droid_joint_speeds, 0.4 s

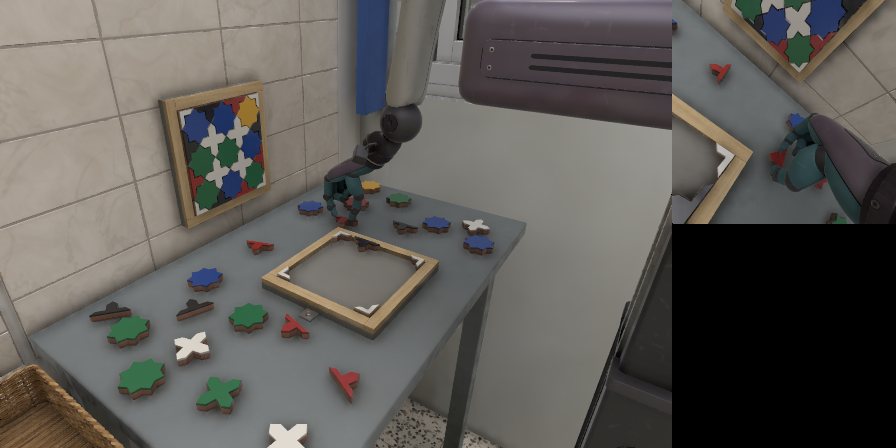R joints 37 84 8 96 -31 -32 -11, 479 -149 33, 0 0 -100, 100 7 0, 16, tips 15 25 124, 15 68 126, 7 43 74, -10 40 66, -21 39 59. Torso joints 972. Base. Camera -7 540 449, 52 -71 -47, -81 -59 -1

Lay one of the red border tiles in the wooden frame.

[-0.01, 0.05, 0.00, -0.04, 0.00, -0.01, 0.00, 0.93, -0.001, 0.009, 0.000, 0.002, -0.013, -0.001, 0.000, 0.000, 0.000, 0.000, 0.000, 0.000, 0.000, 0.000, 0.000, 0.000, 0.000, 0.000, 0.000]
